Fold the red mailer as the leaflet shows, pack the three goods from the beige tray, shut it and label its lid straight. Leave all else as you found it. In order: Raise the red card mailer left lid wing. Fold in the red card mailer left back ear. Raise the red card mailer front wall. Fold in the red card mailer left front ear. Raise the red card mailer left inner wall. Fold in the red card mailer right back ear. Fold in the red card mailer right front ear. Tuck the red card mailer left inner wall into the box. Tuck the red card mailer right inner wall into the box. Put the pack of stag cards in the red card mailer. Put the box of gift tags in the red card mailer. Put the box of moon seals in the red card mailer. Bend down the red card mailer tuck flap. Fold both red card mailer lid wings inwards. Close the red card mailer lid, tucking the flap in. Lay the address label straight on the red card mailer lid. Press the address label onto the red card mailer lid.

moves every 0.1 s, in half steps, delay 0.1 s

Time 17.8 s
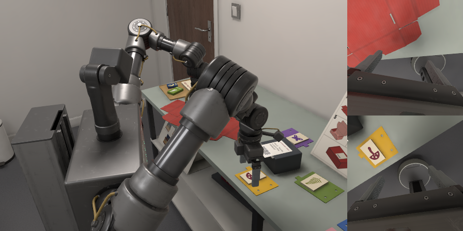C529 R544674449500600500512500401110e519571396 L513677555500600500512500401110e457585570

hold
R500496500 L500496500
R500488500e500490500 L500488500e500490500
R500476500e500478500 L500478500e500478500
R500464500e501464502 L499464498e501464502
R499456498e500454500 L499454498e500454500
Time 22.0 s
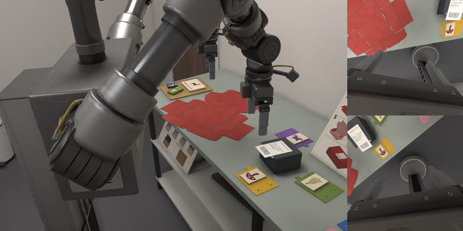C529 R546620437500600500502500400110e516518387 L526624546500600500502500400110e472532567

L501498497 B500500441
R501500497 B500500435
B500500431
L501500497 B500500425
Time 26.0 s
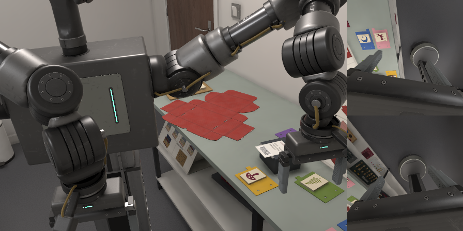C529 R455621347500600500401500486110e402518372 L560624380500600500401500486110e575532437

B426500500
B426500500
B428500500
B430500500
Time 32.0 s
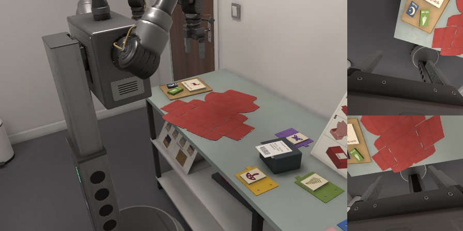C529 R512621597500600500548500412110e508518538 L443624683500600500548500412110e386532677

hold
hold
L499500503
L498502508499498496500
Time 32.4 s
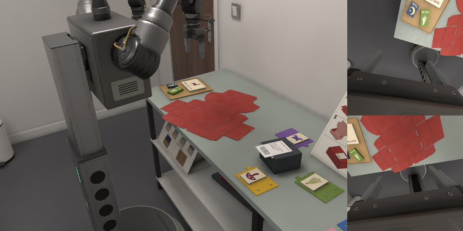C529 R512621597500600500548500412110e508518538 L444624683500600500548500412110e386532677

L497506517499498491500
L494510526498496487500e458528507
L493514536498496482500e447536507
L492520542497494478500e438550508
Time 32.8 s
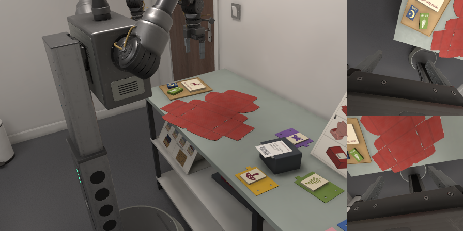C529 R512621596500600500548500412110e508518538 L443625686506600499550496413110e382535678

L494530548496494473500e431568513
L497540548497496471500e431582513
L502552549496498469500
L512566545497500468500
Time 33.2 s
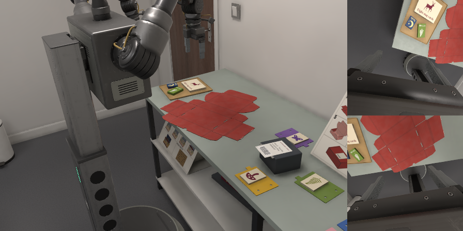C529 R512621597500600500548500412110e508518538 L442631695523597497551485415110e370547680

L526578538497502468500e458628517
L544590528497504468500e480634516
L565596516497508468500e502642518
L587602503500514471500e523644516
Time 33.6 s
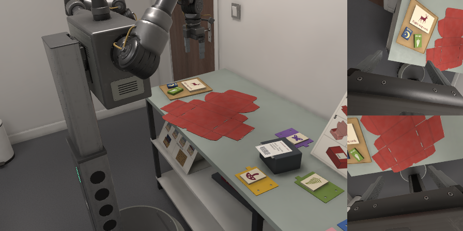C529 R512621597500600500548500412110e508518538 L447646702542590494545473415110e362569682

L613600488502518472500e554640519
L635596471506524474500e579634516
L654586456509528477500e600622512
L668570441514532478500e618602509
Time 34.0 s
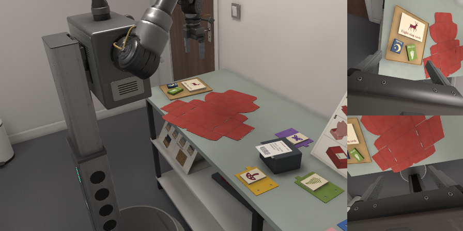C529 R512621597500600500548500412110e508518538 L468665699557582488528468410110e370596686

L676552431518536480500e634580505
L677536423522538483500e643562499
L674520418526540485500e649540495
L665504419530540487500e649520491
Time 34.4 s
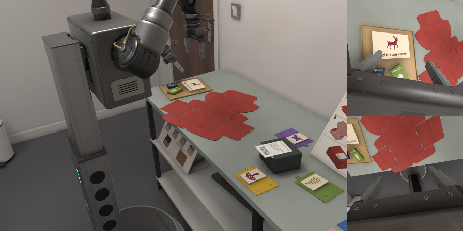C529 R512621597500600500548500412110e508518538 L501674687563576483502476403110e394612687

L653492419534538489500e641502486
L639482424534536489500e631490483
L622476431535532491500e617480480
L606470442532528490500e602474479
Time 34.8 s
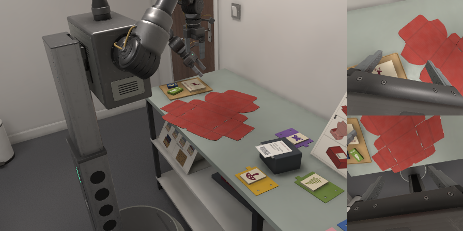C529 R512621597500600500548500412110e508518538 L529673672564575483477498403110e421614685

L587470450529524492500e587472479
L569474463524520493500e570472481
L551480472519516496500
L534484479513510498500
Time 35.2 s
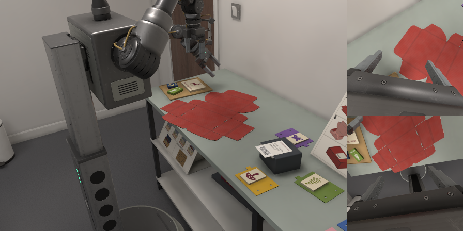C529 R512621596500600500548500412110e508518538 L545668664565575487462516409110e438609681

L520490486506506498500
hold
L502498499502500499500
hold
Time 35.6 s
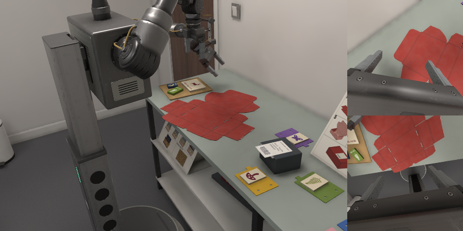C529 R512621596500600500548500412110e508518538 L549666662565575487459520411110e443607679

hold
R502516496504538502480 L500516500500500500460
R503534493508578504500e565538485 L498532501500500500460
R504548492510606508500 L498546501498500501460
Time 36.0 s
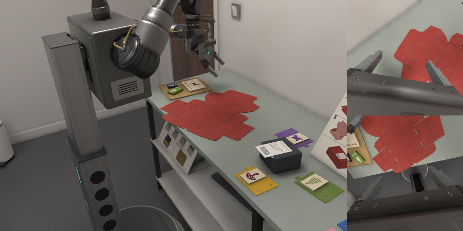C529 R512622596499600501537501407109e509518538 L548668662565575488459521411108e443608679

R507550493511610509500 L502546499500500500460
R507548493511610512500 L502546499500500500460
R504546492511608512500 L497540499500500500460
R504544492510608515500 L496528501500500500460
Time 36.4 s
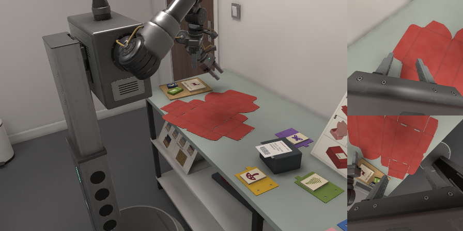C529 R513631595496599509468508406090e523528535 L549676662565575488459521411050e443612678

R504546492510608518500 L498512501500500500460
R504548492509608520500e550554481 L500504500500500500472
R506548491507608522500 L502500499
R504546492509608523500
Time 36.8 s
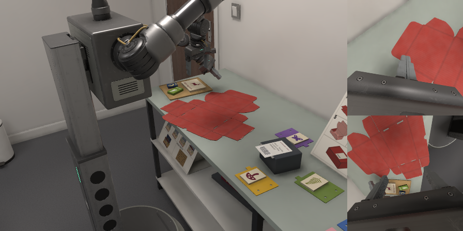C529 R514640594495598518414505449090e534538531 L548679662565575488459521411000e443614677

R503546493507608524500
R505546494508606526500
R507546493508606529500e536558478
R507546493509606530500e533558477
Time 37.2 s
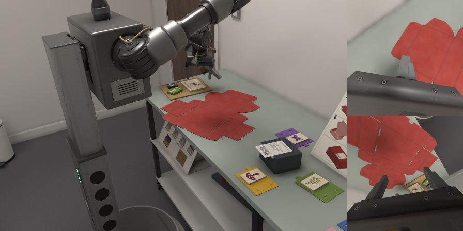C529 R515649593495596527402491515090e542549527 L548679662565575488459521411000e443614677

R506544491509600530500e529556478
R501530494505566521500
R501514497502532511500
hold
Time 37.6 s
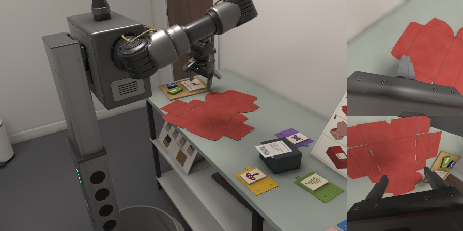C529 R516656591495594533426474563090e548559523 L549679662565575488459521411000e443614677

hold
hold
hold
R503516498503536512500
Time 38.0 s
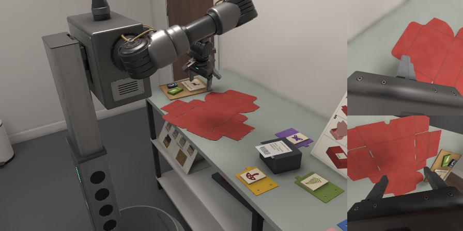C529 R516656591495594533427474564090e548560523 L548679662565575488459521411000e443614677

R504532495506572527500
R506546491509598538500
R507546493510602539500e522570473
R507546493509602542500e520570469
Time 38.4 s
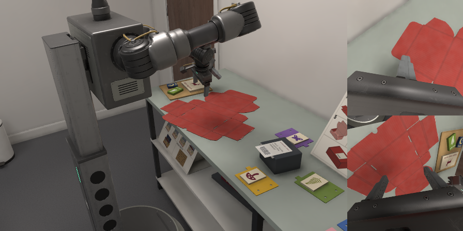C529 R517662590496592539467462586090e551567520 L548679662565575488459521411000e443614677

R505546494510600544500e517568469
R506546491512600545500
R506546491512598545500
R508546490511598548500
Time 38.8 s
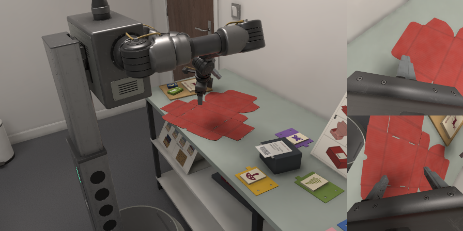C529 R518670589498588547536457583090e554580514 L548679662565575488459521411000e443614677

R507546493512596550500
R507546493513596551500e503580454
R505544494514594553500e498576455
R509544492516594555500e495576450
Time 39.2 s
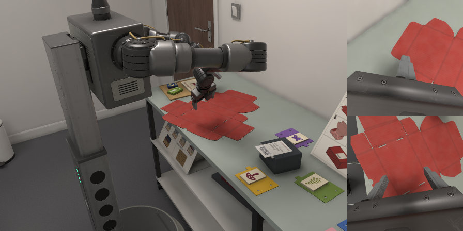C529 R519679588502584553588473540090e556596506 L548679662565575488459521411000e443614677

R507542493514588553500
R505530494510560536500
hold
hold
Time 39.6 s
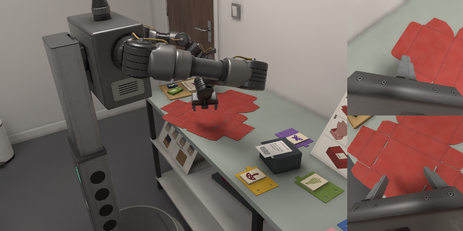C529 R521686587505581558600500491090e554609498 L549679662565575488459521411000e443614677

hold
hold
hold
R499514498 L503516508
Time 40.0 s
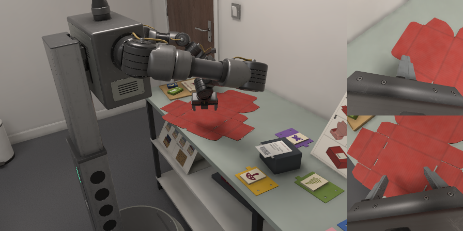C529 R520686587505581559600500491090e554610497 L548679662565575488459521411000e443614677

R499528498 L506534515
R499542498 L507548522
R503542501 L510546525
R502542499 L510544525e514512485
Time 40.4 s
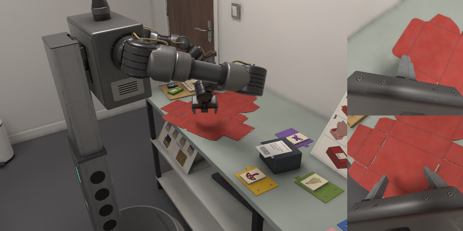C529 R520691587505581558600500491090e553613496 L549685665565575487459520411000e444616675

R499540498 L509544523e518512483
R499538498 L506546520e516516482
R500538500 L506548515e514518478
R500534500 L503550508
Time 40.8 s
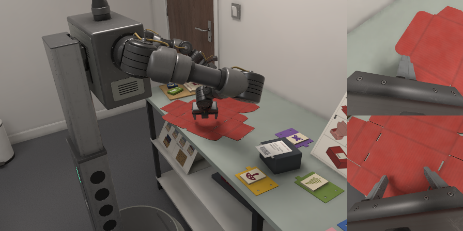C529 R521698586505581558600500491090e551619495 L551693669565575487459520411000e447619672

R500530500 L502548503
R500524500 L499544498
R501524497e494510502 L498534497
R499526498 L499522498
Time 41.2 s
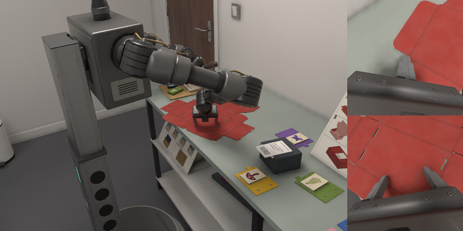C529 R521702587505580559600500491090e550622495 L551702669565575487459521411000e450623668

L502512503500498500500
hold
hold
L499506496
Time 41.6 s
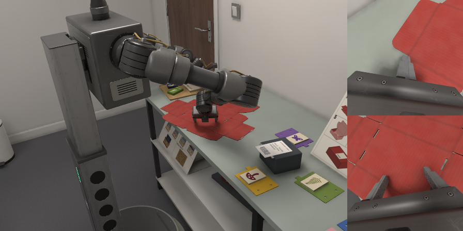C529 R521702587505580560600500491090e550622494 L551703669566574488460521411000e450624667

L498502489
L497502485
L497500485
L499490484
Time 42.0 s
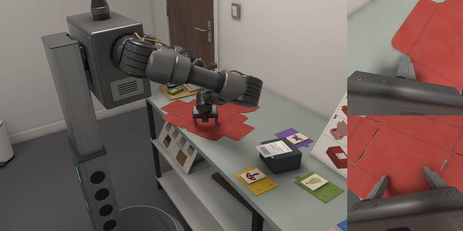C529 R521702587505580560600500491090e550622494 L551703668566575489460522411000e449625668

L499478484
L496452483
L491428480
L486410473
